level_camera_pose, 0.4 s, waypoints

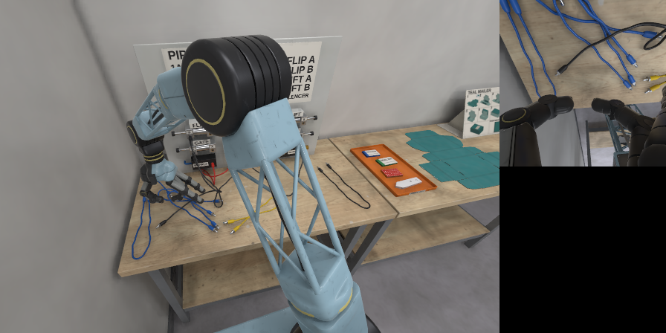R -303 606 524, 4 99 -15, 100 -3 9, 26, tips 0 -26 158, 30 124 157, 0 24 160, -30 125 157. Base. Head -16 40. Camera 750, 0 64 77, 100 0 0
R424651381504599485600497509026t500500500i500500500m500500500r500500500 B500500500 E500500

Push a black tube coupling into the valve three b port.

R409661375502598482598494480026
